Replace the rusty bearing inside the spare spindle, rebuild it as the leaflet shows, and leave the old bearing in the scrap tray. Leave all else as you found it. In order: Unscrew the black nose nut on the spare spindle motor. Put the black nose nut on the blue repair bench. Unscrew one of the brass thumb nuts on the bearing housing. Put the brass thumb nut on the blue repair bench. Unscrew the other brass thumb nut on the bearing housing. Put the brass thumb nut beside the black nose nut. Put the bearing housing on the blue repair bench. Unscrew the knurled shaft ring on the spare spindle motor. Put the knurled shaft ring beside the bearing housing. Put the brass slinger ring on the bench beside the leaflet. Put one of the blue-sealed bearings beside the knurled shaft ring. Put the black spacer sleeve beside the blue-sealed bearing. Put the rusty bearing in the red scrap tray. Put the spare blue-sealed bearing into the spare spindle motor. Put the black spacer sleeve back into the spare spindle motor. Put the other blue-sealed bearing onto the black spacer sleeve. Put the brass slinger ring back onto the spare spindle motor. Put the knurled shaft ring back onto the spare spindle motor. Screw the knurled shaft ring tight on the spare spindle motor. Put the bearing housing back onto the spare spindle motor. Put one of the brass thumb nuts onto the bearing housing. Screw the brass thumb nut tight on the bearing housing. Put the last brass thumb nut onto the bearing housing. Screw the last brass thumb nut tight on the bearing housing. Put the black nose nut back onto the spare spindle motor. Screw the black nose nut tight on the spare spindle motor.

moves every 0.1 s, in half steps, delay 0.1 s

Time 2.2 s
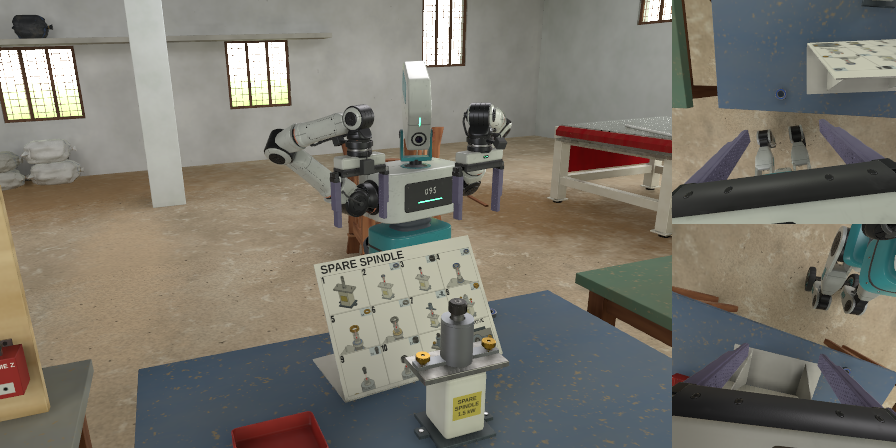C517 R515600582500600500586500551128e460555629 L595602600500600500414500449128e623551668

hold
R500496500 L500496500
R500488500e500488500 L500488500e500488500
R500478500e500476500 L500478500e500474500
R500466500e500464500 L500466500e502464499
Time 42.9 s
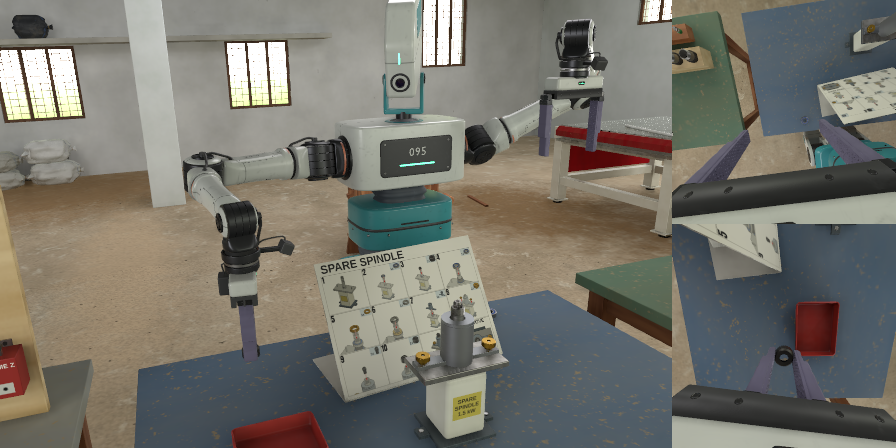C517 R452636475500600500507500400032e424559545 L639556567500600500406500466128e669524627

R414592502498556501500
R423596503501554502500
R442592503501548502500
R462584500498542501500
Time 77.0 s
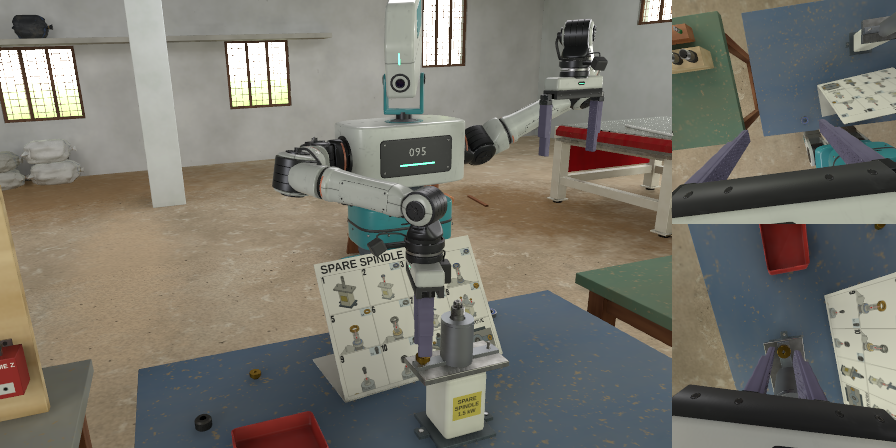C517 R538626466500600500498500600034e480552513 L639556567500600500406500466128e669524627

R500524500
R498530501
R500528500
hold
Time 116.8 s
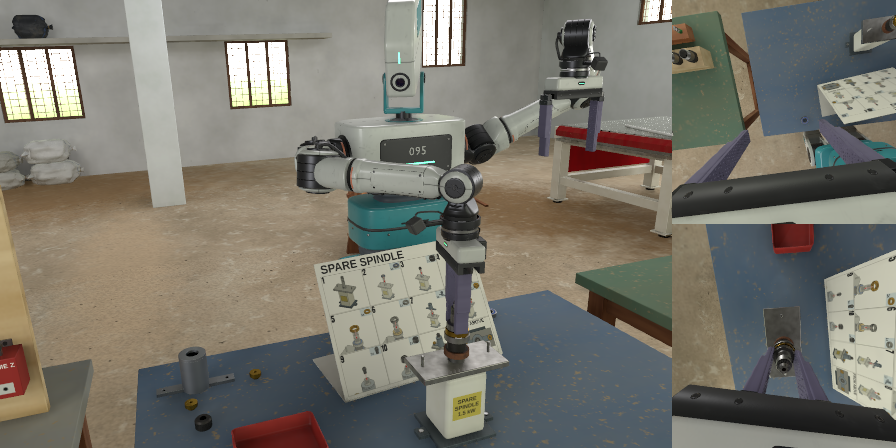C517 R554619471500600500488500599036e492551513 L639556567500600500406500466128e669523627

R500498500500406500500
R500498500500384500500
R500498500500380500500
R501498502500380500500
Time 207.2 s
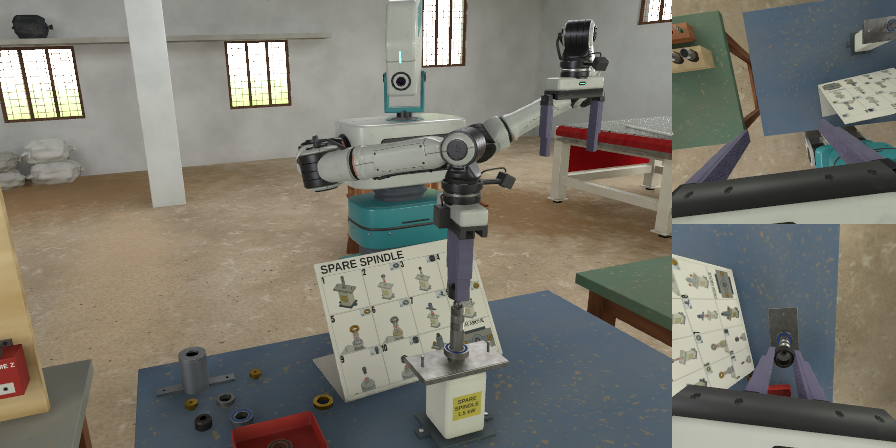C517 R555603471500600500513500401033e493550513 L639557568500600500406500466128e670523628

hold
hold
R500510500
R499522498
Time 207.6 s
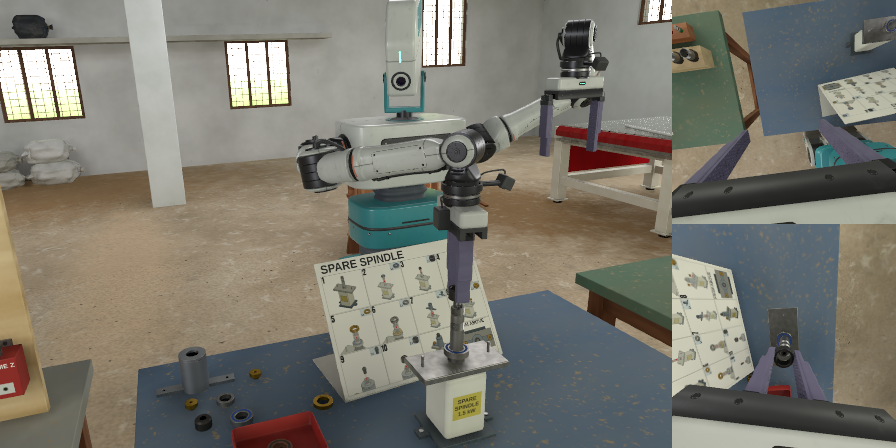C517 R555604472500600500513500401033e493551513 L639557568500600500406500466128e670523628

R499530498
R500532500
R500538500
R500548500
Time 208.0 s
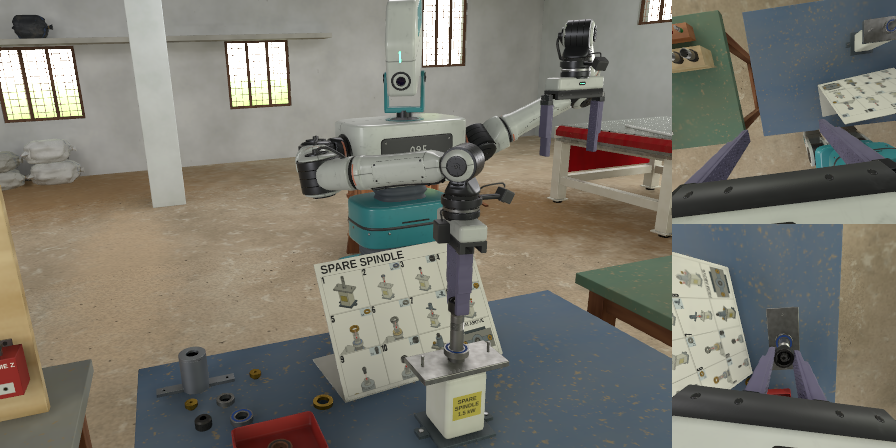C517 R555612471500600500513500401033e492554512 L639557568500600500406500466128e670523628

R500556500
R500558500
R500552500
R500544500
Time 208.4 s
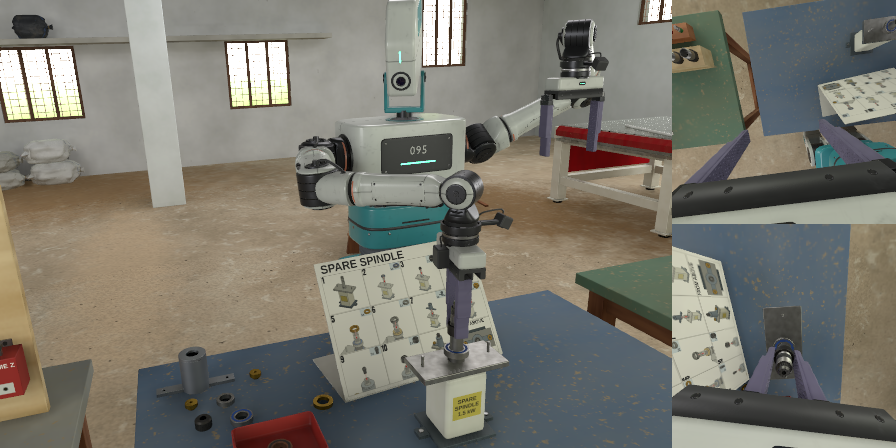C517 R555624471500600500513500401033e492560512 L639557568500600500406500466128e670523628

R500532500
R500520500
R500510500
hold
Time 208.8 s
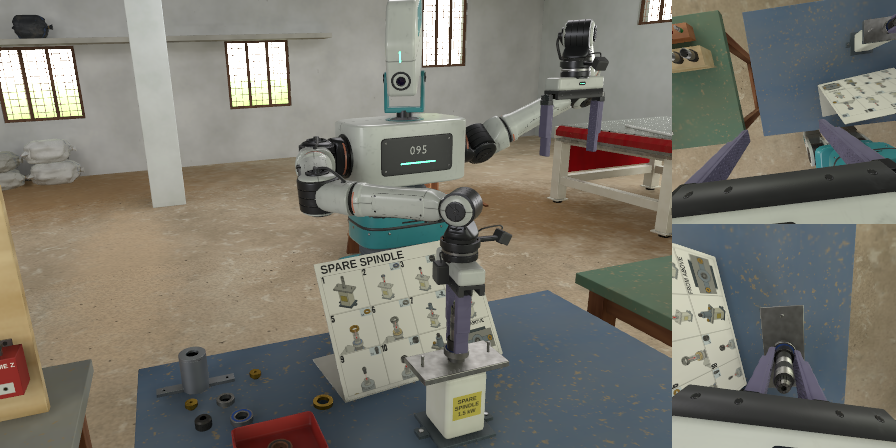C517 R555629471500600500513500401033e492562512 L639557568500600500406500466128e670523628

hold
hold
R500504500500500500516
hold
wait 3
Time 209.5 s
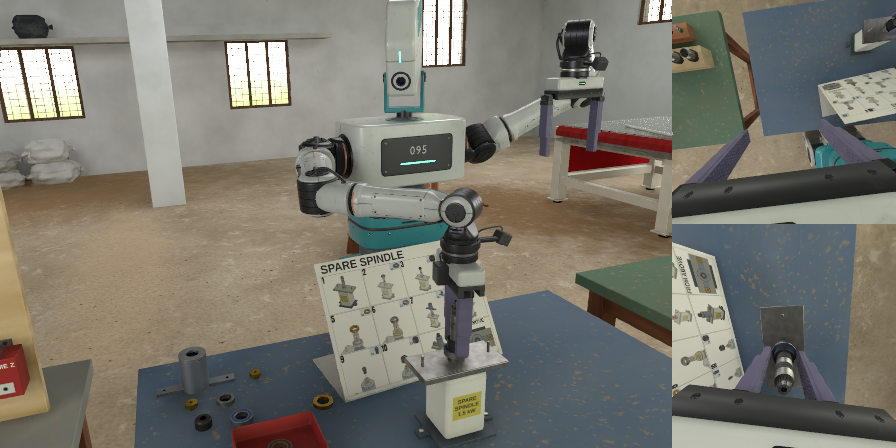C517 R555629471500600500513500401049e492563512 L639557568500600500406500466128e670523628

R500498500
R500490500
R500474500
R500452500
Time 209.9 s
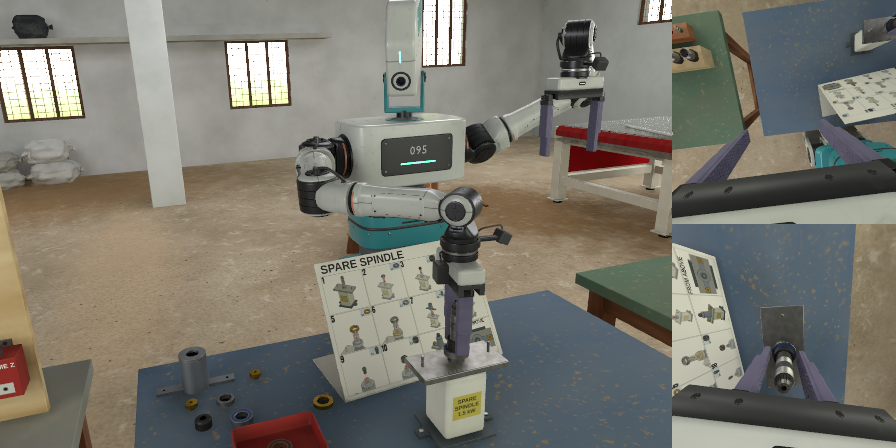C517 R555627471500600500513500401049e492562512 L639557568500600500406500466128e670523628

R500430500
R500414500
R500406500
R496410501500500500516
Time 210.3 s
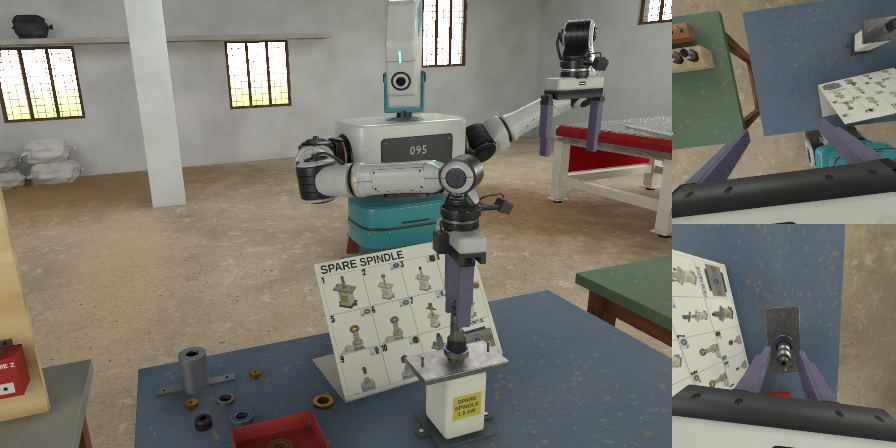C517 R555609471500600500513500401049e492553512 L639557568500600500406500466128e670523628

R490424501
R469444502
R444466504
R417490505
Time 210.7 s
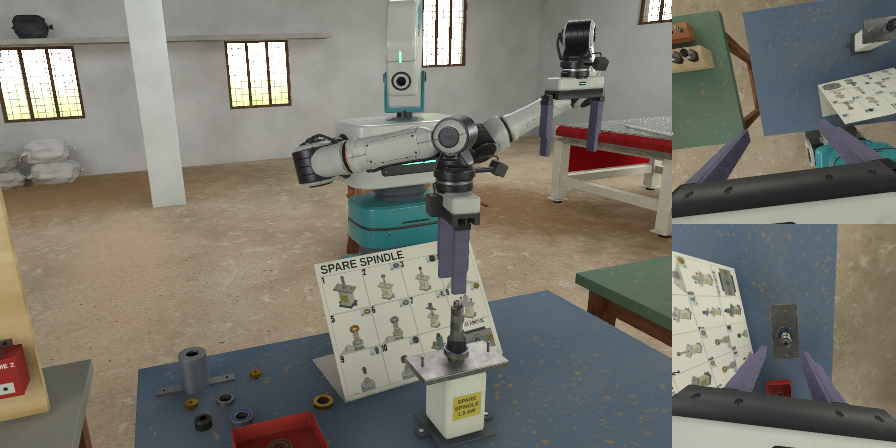C517 R548596472500600500513500401065e487547513 L640557568500600500406500466128e670523628

R395510509
R385526510e391516514
R385538510e392518524
R385548510
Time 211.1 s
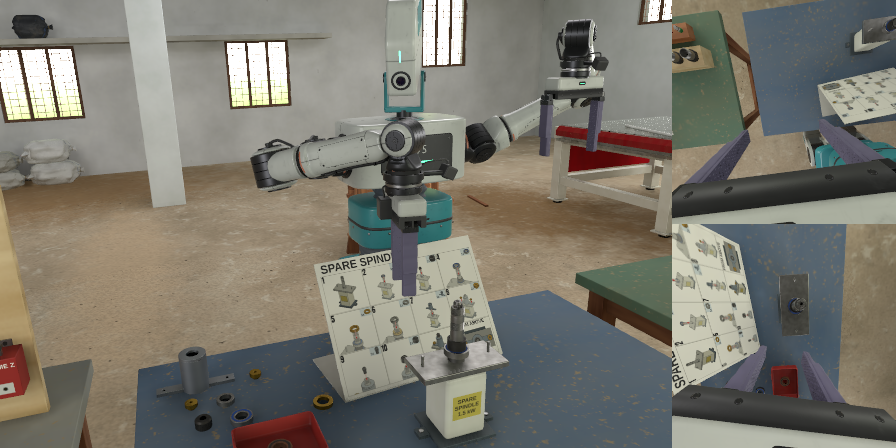C517 R524601474501600499513499401065e464550516 L639557568500600500406500466128e670523628

R387552509
R391554508
R391558510
R393562509
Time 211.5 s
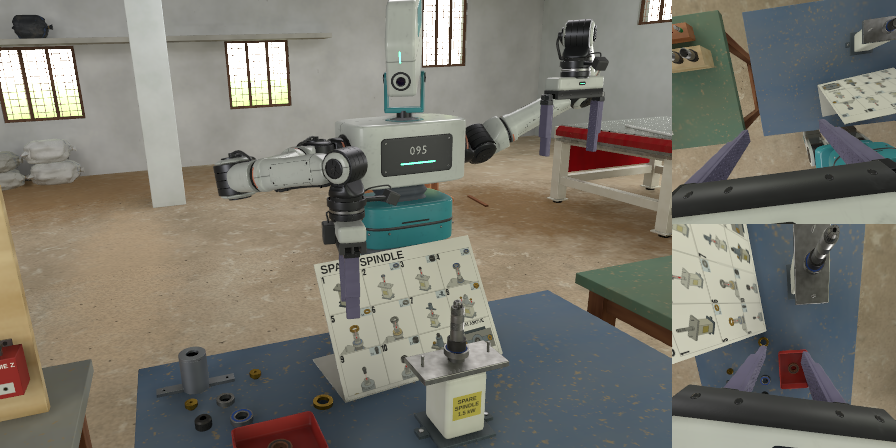C517 R500613476501600499513499401065e444557526 L639557568500600500406500466128e670523628

R394566507
R397570508
R400572509
R401574509
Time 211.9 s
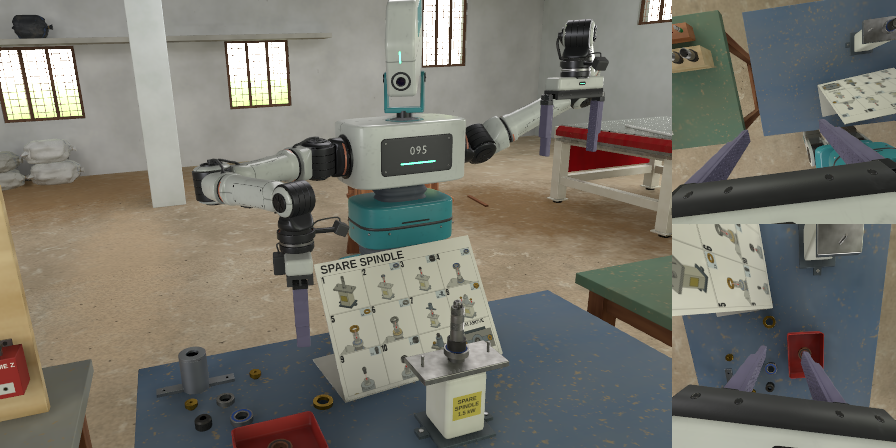C517 R477628478500600500513500401065e430561537 L639557568500600500406500466128e670523628

R405576507
R409582506
R415588506
R428586506
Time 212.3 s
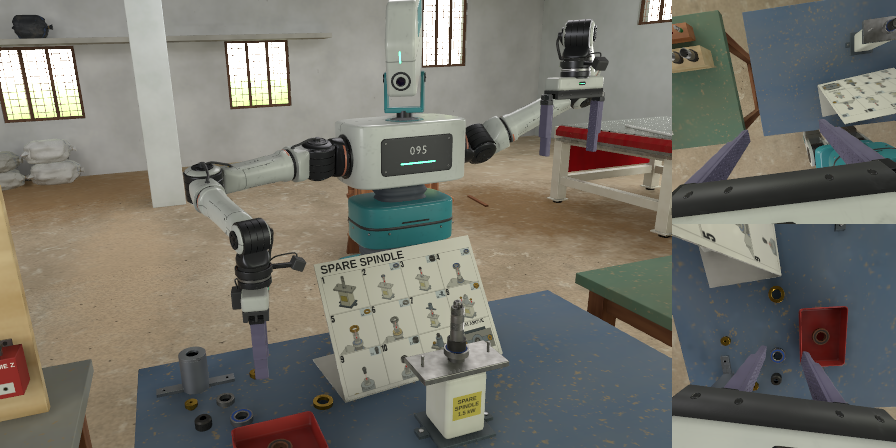C517 R457646479500600500513500401065e424564545 L639557568500600500406500466128e670523628

R444580504
R465566502
R484550501
R496528499
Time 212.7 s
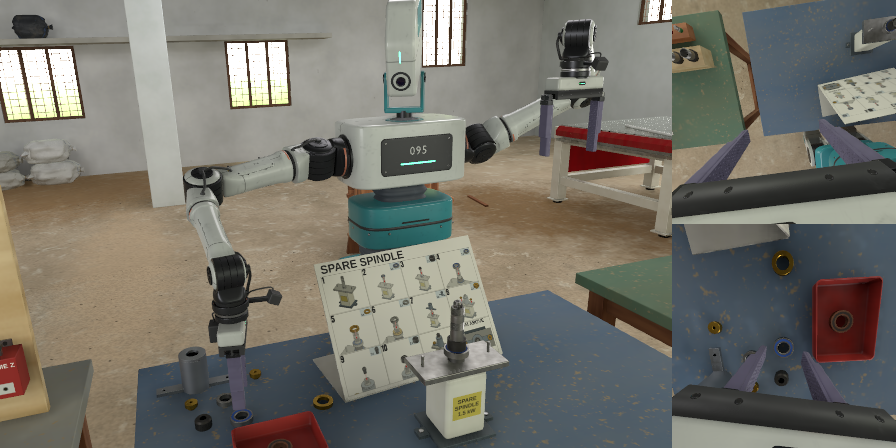C517 R448661480500600500513500401065e424566546 L639557568500600500406500466128e670523628

R500510500
R500502500
hold
hold
R502512499
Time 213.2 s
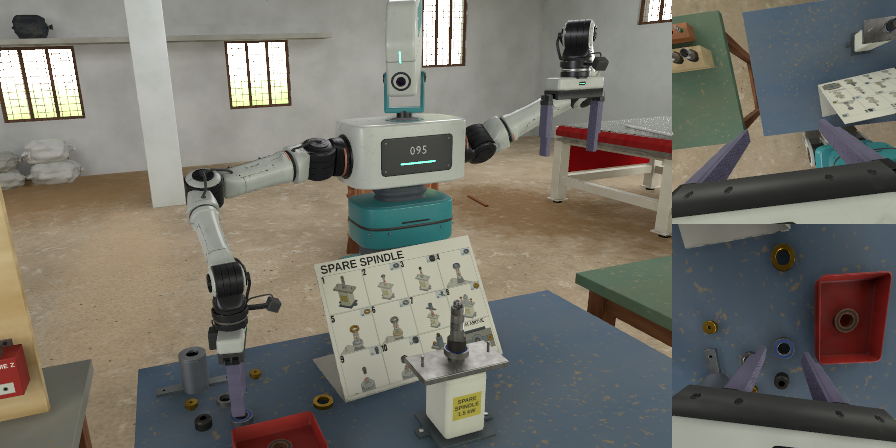C517 R448663480500600500513500401065e424567545 L639557568500600500406500466128e670523628

R503524501e507498489
R501534502e509504489
R499534498
R499532503
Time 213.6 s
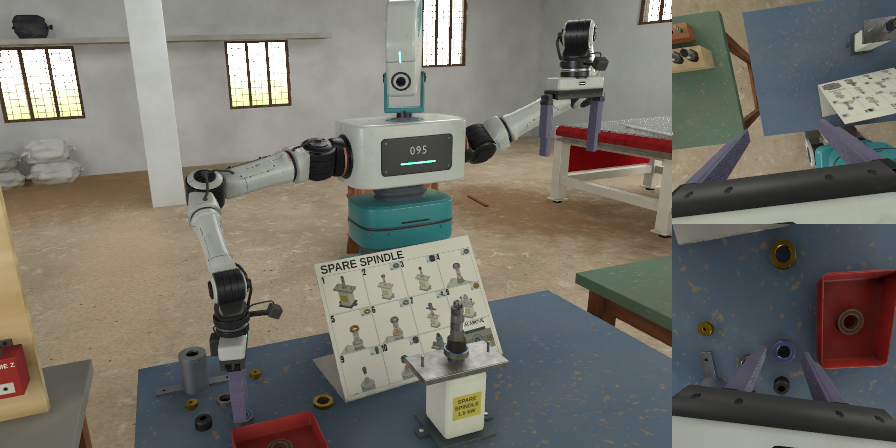C517 R448668480500600500512500401065e426568543 L639557568500600500406500466128e670523628

R500522500
hold
R502502499500500500460
R500500500500500500460
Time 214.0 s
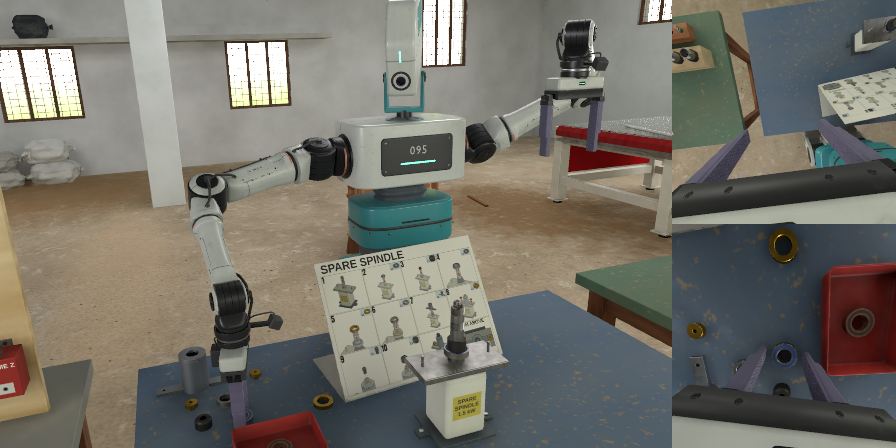C517 R448672480500600500513500401065e427569543 L639557568500600500406500466128e670523628

R499500498500500500460
R500500500500500500460
R502500499500500500490
R500500500500500500490
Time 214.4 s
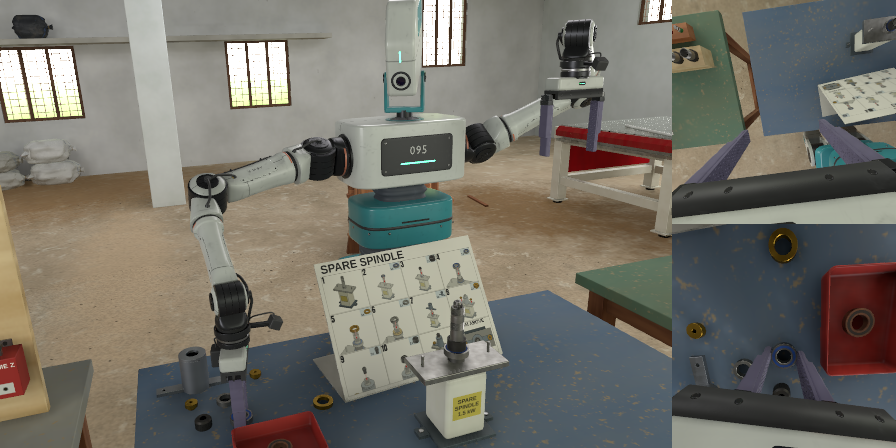C517 R448672480500600500513500401046e427569543 L639557568500600500406500466128e670523628

R500496500500500500490
R500482500
R502464499
R508440499
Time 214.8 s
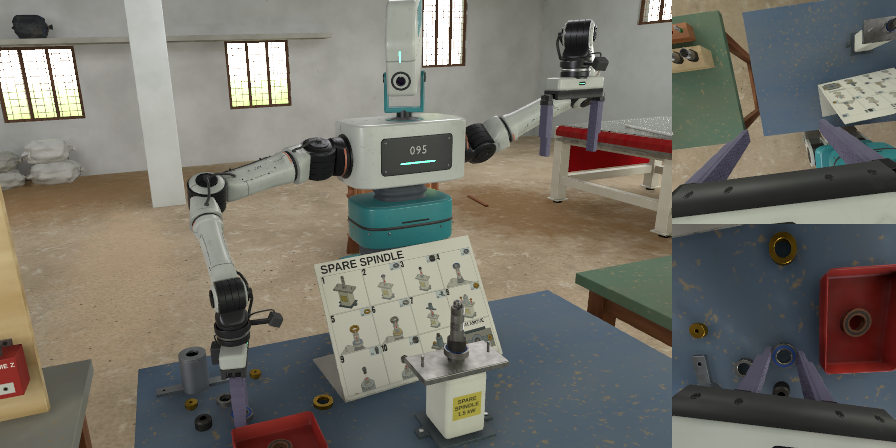C517 R449668480500600500513500401046e426568544 L639557568500600500406500466128e670523628

R520420497
R539404497
R556400498
R568402496
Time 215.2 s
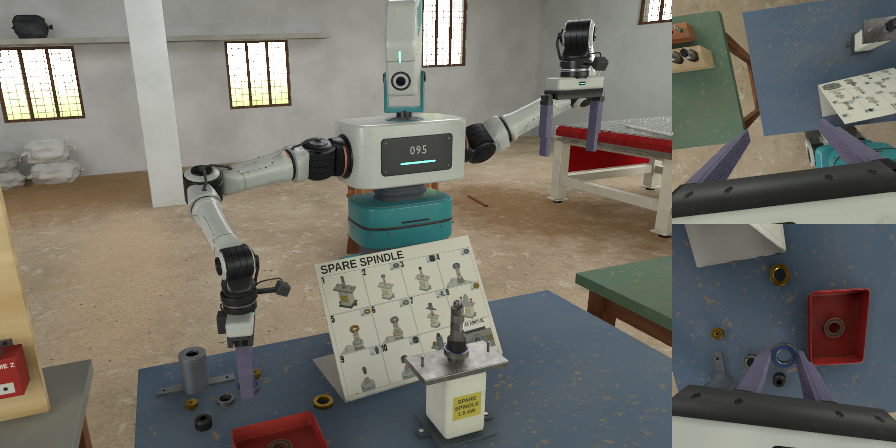C517 R456649479500600500513500401046e424564545 L639557568500600500406500466128e670523628

R578406494
R587412493
R592418492e537482453
R597422492
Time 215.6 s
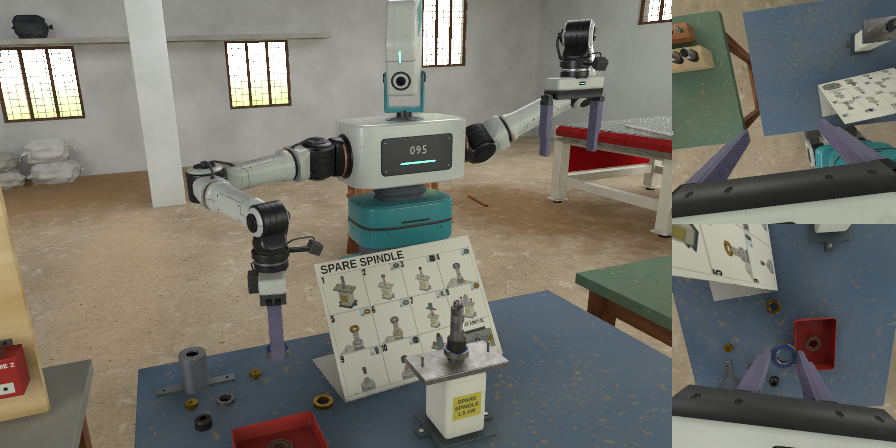C517 R475629478500600500513500401046e430561538 L639557568500600500406500466128e670523628

R599424491
R601430493
R603434492
R607438491
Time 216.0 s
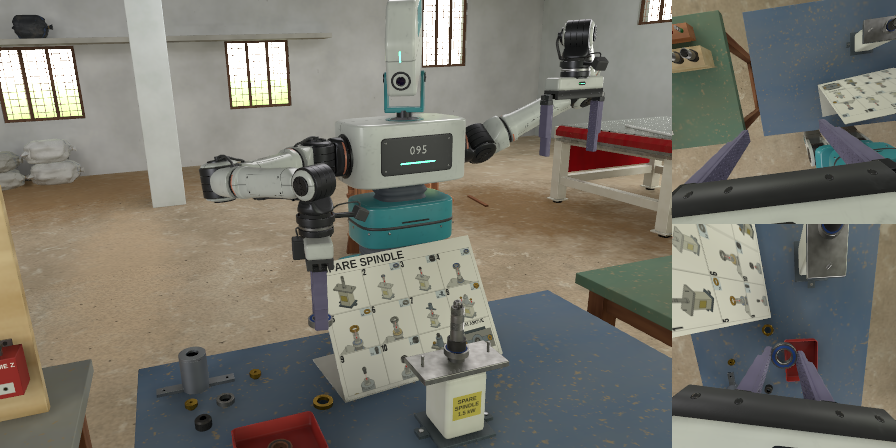C517 R497613476500600500513500401046e442557526 L639557568500600500406500466128e670523628

R609442490
R609446492
R611450491
R615456490
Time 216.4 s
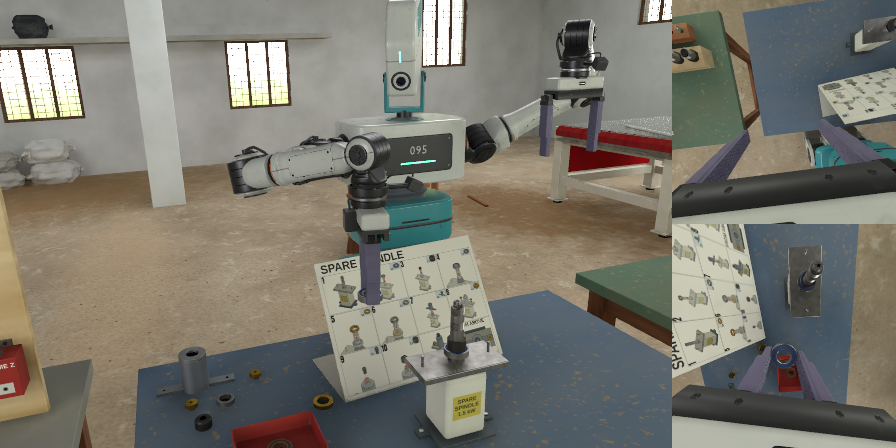C517 R521601474500600501513501401046e462552517 L639557568500600500406500466128e670523628

R618462491
R615476490
R607490491
R587512493
